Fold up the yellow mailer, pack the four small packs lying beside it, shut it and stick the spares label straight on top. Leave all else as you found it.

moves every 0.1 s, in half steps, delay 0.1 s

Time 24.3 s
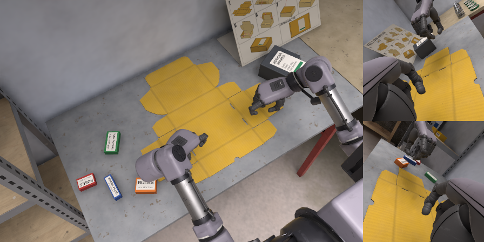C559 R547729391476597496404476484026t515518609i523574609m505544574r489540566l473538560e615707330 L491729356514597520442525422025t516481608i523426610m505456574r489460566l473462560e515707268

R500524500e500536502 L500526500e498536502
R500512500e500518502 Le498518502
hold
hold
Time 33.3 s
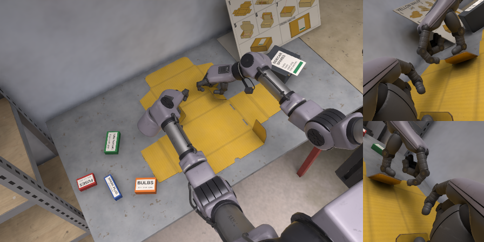C559 R504745426464593503407464510020t518524608i523574609m505544574r489540566l473538560e583695356 L479746411514593534465536414019t518476608i523426610m505456574r489460566l473462560e504694309

R494548497t498496501 L506546503t498505501
R500528500t498496501 L502528498t498504501
R500502500 L500506498t498504500
R504464501t498497501 L497466495
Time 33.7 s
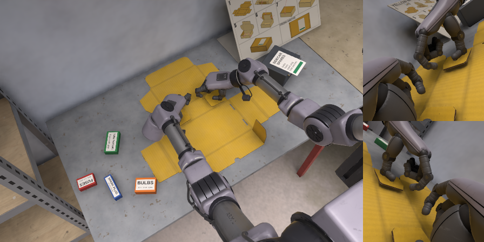C559 R502753426463593504408463510024t516520608i523574609m505544574r489540566l473538560e582693358 L480753412514593535465537414023t516479608i523426610m505456574r489460566l473462560e503692311

R508424503500500498500t498497501 L493424495498500500500t498504501
R515400508499500492500 L485400492494500503500
R525408511498498486500t501500500 L478406483487502506500t501500500
R555438510500486486500 L468440455485514506500t501499500
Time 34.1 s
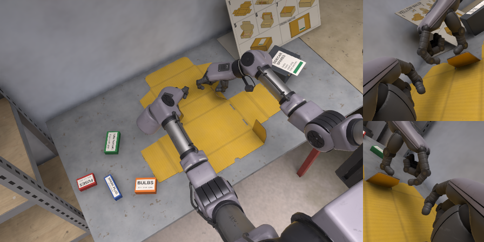C559 R505738426466594504406466510027t514517609i523574609m505544574r489540566l473538560e583695355 L477738410513594532464534413027t514483609i523426610m505456574r489460566l473462560e505694309

R587474502500474488500 L460476426487526506500
R603498496500468488500 L454498407489532505500t500499500
R605502496500468488500 L455502403489532505500
R603508500500470488500 L450506410491530505500
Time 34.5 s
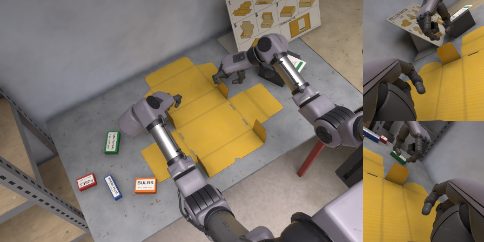C559 R522732426475597499403475493026t516518609i523574609m505544574r489540566l473538560e590697359 L469733394513597521448525418026t515482609i523426610m505456574r489460566l473462560e499696304

R600516505499472490500 L449514414491528505500
R600526509499474490500 L445526416491526505500
R599536511501476490500 L444536420491524505500
R591542510501482492500 L448542424493518505500
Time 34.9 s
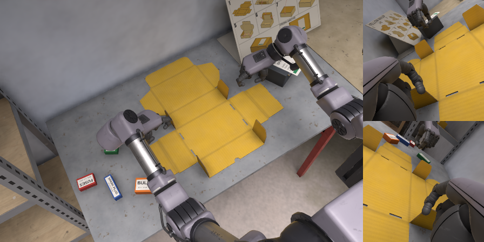C559 R543736428483598496405482474026t516518609i523574609m505544574r489540566l473538560e603697364 L459736376512598513433518428026t515482609i523426610m505456574r489460566l473462560e488696295

R586548504501488494500 L456548425495512505500
R578562490501502496500 L471564428495498503500
R562570478500514498500 L490570438498486500500
R537552481 L498552457500486500500
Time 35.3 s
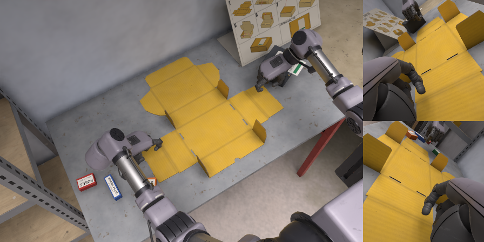C559 R560747428486599496406486470026t516518609i523574609m505544574r489540566l473538560e614698365 L450747362510599510429514430026t515482609i523426610m505456574r489460566l473462560e482697287

R513520492500506500500
hold
hold
R500512500 L508512499
